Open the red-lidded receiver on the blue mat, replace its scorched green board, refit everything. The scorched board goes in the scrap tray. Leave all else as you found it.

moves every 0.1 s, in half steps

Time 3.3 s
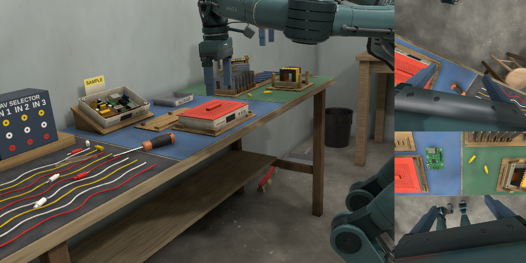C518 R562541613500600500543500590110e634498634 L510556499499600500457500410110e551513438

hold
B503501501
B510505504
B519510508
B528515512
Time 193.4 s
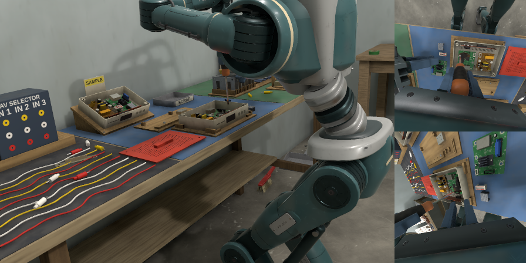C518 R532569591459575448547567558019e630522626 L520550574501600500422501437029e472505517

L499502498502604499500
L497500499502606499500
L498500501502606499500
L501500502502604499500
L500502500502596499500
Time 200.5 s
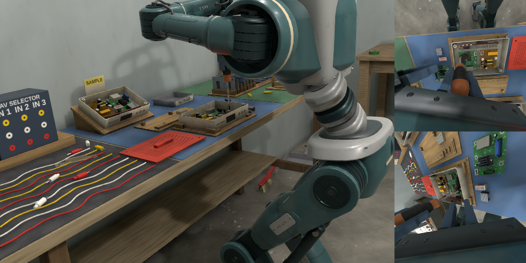C518 R532569591459575448547567558019e630522626 L520555575501600500416501446029e471511518

L501510502498416501500
L501510504498388501500e501486497
L501510504498382501500e504480499
L499510503498382501500
L499510503498382501500
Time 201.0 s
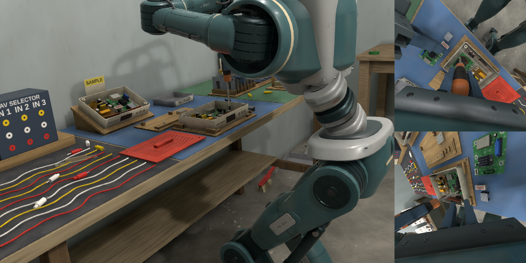C518 R532569590459575448547566558019e630522626 L521555575501600500494500400029e472507518

L498510504498382501500
L498510504498382501500
L498510504498382504500
L497510502498382504500
L497510502499382503500
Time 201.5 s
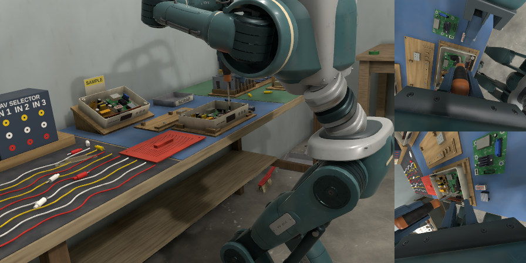C518 R532569590459575448546566558019e630522626 L520555576501600500580499440029e473502517

L496510501499382503500
L496510501499382503500
L496510501497382502500
L494510499497382502500
L494510499498382504500e508470494
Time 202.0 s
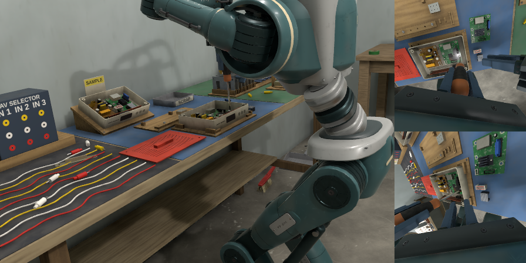C518 R532569591459575448546567558019e630522626 L520555576501600500585499553029e474497516

L496510498498380504500
L496510498498380504500
L498510497498382504500
L498510497497382502500
L499510496497382502500
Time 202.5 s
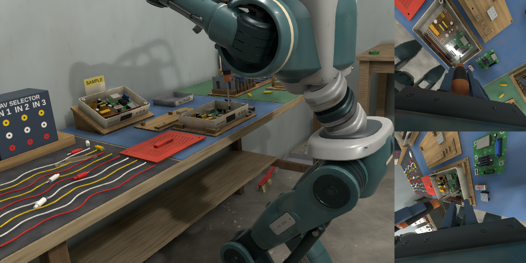C518 R532569590459575448547567558019e630522626 L519555575501600500490500600029e477489514

L499508496497390502500
L499508496497432502500
L499508498498474501500
L499508498498494501500
hold
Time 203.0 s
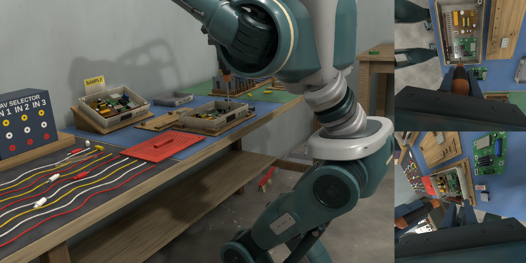C518 R532569591459575448546567558019e630522626 L519555575501600500442500581029e479485513

L499506498498498501500
L499496498498492501500
L499484498498496501500
L498476501500536500500
L496478505502578499500
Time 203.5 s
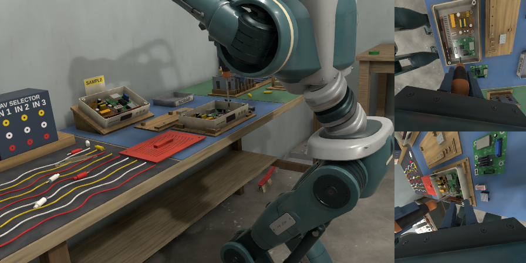C518 R532569591459575448546567558019e630522626 L519552575501600500457501590029e479484513

L496488505502598499500
L499496503503602501500
L499498503503602501500
L499500503502602499500
L501500502502602499500
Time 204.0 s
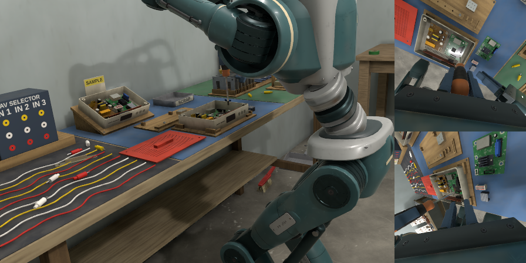C518 R532569591459575448547567558019e630522626 L519551576501600500550500587029e476491514

L501500502502604499500
L502500503502604499500
L502500503502602499500
L503500501503602501500
L503500498503602501500
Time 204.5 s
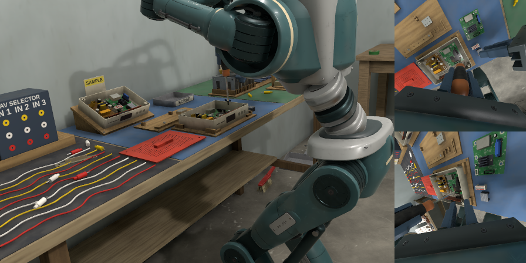C518 R532569591459575448547567558019e630522626 L519551576500600501600500507029e474498516

L504500499502604499500
L503500501502604499500
L502500499502602499500
L502500496500602500500
L502500499502602499500
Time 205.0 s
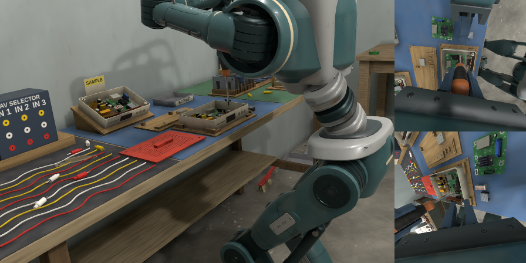C518 R532569591459575448547567558019e630522626 L520551576501600500561500421029e473503517

L502500499502604499500
L501500497502604499500
L501500497502602499500
L501500497502602499500
L501500497502602499500
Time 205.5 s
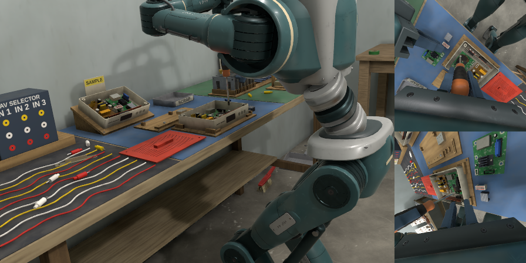C518 R532569591459575448547567558019e630522626 L520551575502600500468501405029e472508518

L498498497503604501500
L498500497503604501500
L499500498500602500500
L497500499500602500500
L497500499502604499500
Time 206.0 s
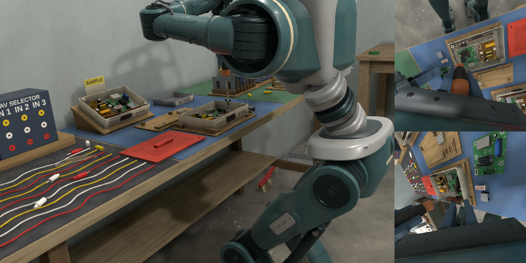C518 R532569591459575448547567558019e630522626 L520551575501600500407501464029e472511518

L497500499502604499500
L497498499502602499500
L498500501503594501500
L500500500503560501500
L500500500500522500500
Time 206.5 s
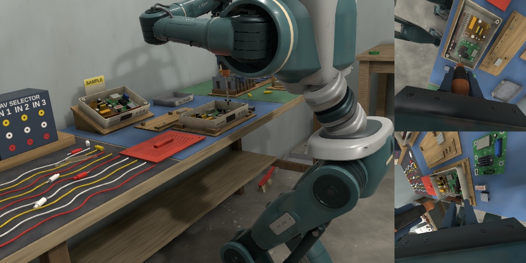C518 R532569591459575448547567558019e630522626 L519551575501600500412501547029e472514519

hold
hold
L503512498
L502524496
L501528497
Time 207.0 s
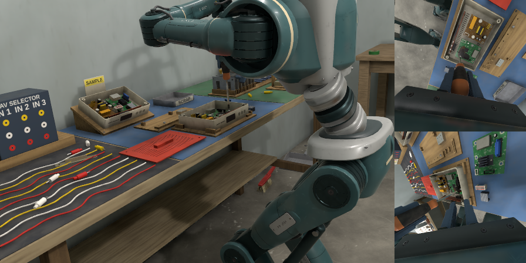C518 R532569591459575448547567558019e630522626 L519555574501600500412501547029e471515519

L500522500
hold
L500506500
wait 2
L502506499500450500500
L503506498500400500500
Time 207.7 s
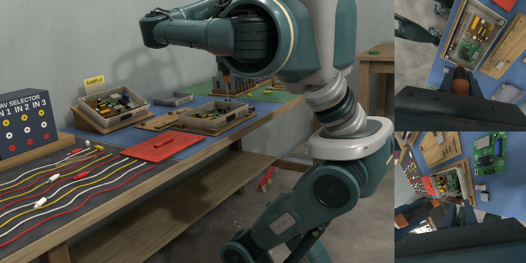C518 R532569591459575448547567558019e630522626 L519556574501600500406500534029e471516518

L503506498498384501500
L504506499497382499500
L503506501497382499500
L503506501497382499500
L503506501497380499500e502486499
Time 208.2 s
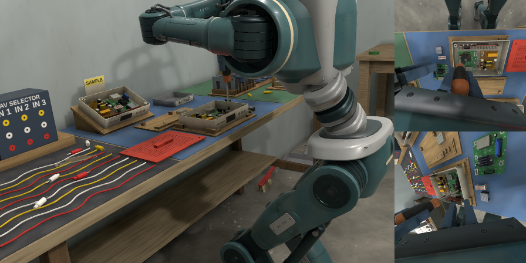C518 R532569591459575448547567558019e630522626 L520556574500600501428501431029e471514518

L504506502497380499500
L502506503497380499500
L501506502497380499500
L501506502497380499500
L499506503497382499500
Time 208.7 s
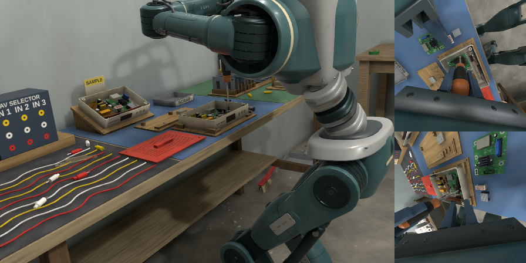C518 R532569591459575448546567558019e630522626 L520556575500600501531501405029e472509518

L499506503497382499500
L498506501497380499500
L498506501497380499500
L498504501497382499500
L497504499497382499500
